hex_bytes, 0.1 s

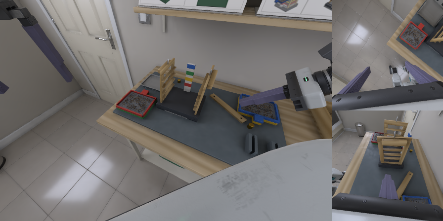R 289 293 291, -59 73 34, 49 -1 87, 0. L -321 159 231, 0 100 0, 94 0 33, 128. Base. Camera 452, 0 76 65, 100 0 0

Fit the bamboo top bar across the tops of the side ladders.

7BB9298A471471394FB7E800800800800800800000800800800
